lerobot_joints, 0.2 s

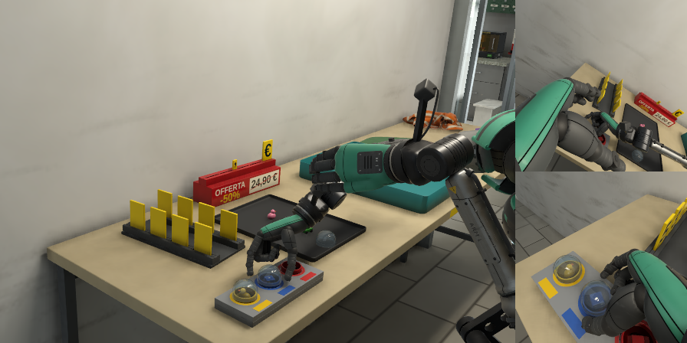R joints 76 43 -76 98 44 -48 91, 624 -59 897, 14 58 -80, 97 -25 0, 44, tips 16 7 124, 15 87 126, 6 44 71, -10 41 61, -22 40 56. L joints 59 36 -13 110 83 -77 65, 512 88 1190, -13 -89 -43, -99 11 5, 96, tips 15 12 123, 21 -106 124, 4 -106 125, -13 -107 122, -28 -104 102. Torso joints 222. Base. Camera 748 994 1480, -8 -94 -32, -100 7 5
{"right_j1.pos": 75.5, "right_j2.pos": 43.3, "right_j3.pos": -76.1, "right_j4.pos": 97.9, "right_j5.pos": 43.6, "right_j6.pos": -47.9, "right_j7.pos": 91.2, "right_grip.pos": 45, "right_thumb_x.pos": 15.6, "right_thumb_y.pos": 6.6, "right_thumb_z.pos": 124.4, "right_index_x.pos": 15.1, "right_index_y.pos": 86.7, "right_index_z.pos": 125.7, "right_middle_x.pos": 6.4, "right_middle_y.pos": 43.6, "right_middle_z.pos": 71.2, "right_ring_x.pos": -10.2, "right_ring_y.pos": 41.4, "right_ring_z.pos": 61.4, "right_little_x.pos": -22.0, "right_little_y.pos": 39.9, "right_little_z.pos": 56.0, "left_j1.pos": 59.4, "left_j2.pos": 36.3, "left_j3.pos": -13.0, "left_j4.pos": 110.1, "left_j5.pos": 82.8, "left_j6.pos": -77.3, "left_j7.pos": 65.2, "left_grip.pos": 100, "left_thumb_x.pos": 15.0, "left_thumb_y.pos": 12.0, "left_thumb_z.pos": 123.1, "left_index_x.pos": 21.1, "left_index_y.pos": -105.6, "left_index_z.pos": 124.2, "left_middle_x.pos": 4.0, "left_middle_y.pos": -106.2, "left_middle_z.pos": 125.3, "left_ring_x.pos": -12.6, "left_ring_y.pos": -106.9, "left_ring_z.pos": 121.5, "left_little_x.pos": -28.1, "left_little_y.pos": -104.4, "left_little_z.pos": 102.2, "t1.pos": 222.2, "forward.pos": 0.0, "left.pos": 0.0, "turn_left.pos": 0.0}

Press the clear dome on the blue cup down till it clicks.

{"right_j1.pos": 75.5, "right_j2.pos": 43.3, "right_j3.pos": -76.1, "right_j4.pos": 97.9, "right_j5.pos": 43.6, "right_j6.pos": -47.9, "right_j7.pos": 91.2, "right_grip.pos": 45, "right_thumb_x.pos": 14.9, "right_thumb_y.pos": 6.9, "right_thumb_z.pos": 124.5, "right_index_x.pos": 15.1, "right_index_y.pos": 86.2, "right_index_z.pos": 125.7, "right_middle_x.pos": 6.4, "right_middle_y.pos": 43.6, "right_middle_z.pos": 73.6, "right_ring_x.pos": -10.2, "right_ring_y.pos": 41.5, "right_ring_z.pos": 63.3, "right_little_x.pos": -21.7, "right_little_y.pos": 39.9, "right_little_z.pos": 58.0, "left_j1.pos": 59.4, "left_j2.pos": 36.3, "left_j3.pos": -13.0, "left_j4.pos": 110.1, "left_j5.pos": 82.8, "left_j6.pos": -77.3, "left_j7.pos": 65.2, "left_grip.pos": 100, "left_thumb_x.pos": 15.0, "left_thumb_y.pos": 12.0, "left_thumb_z.pos": 123.1, "left_index_x.pos": 21.1, "left_index_y.pos": -105.6, "left_index_z.pos": 124.2, "left_middle_x.pos": 4.0, "left_middle_y.pos": -106.2, "left_middle_z.pos": 125.3, "left_ring_x.pos": -12.6, "left_ring_y.pos": -106.9, "left_ring_z.pos": 121.5, "left_little_x.pos": -28.1, "left_little_y.pos": -104.4, "left_little_z.pos": 102.2, "t1.pos": 222.2, "forward.pos": -0.1, "left.pos": 0.0, "turn_left.pos": 0.0}
